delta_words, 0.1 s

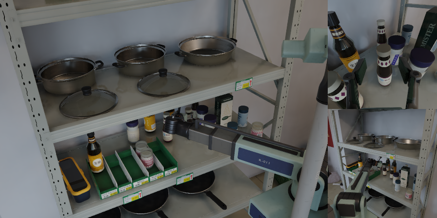R 70 890 1449, 31 29 91, 95 0 -33, 64. Base. Camera 1075, -2 51 86, 100 5 0

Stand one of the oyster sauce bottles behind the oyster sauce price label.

R right 4 up 1 away 5 tipaway 1
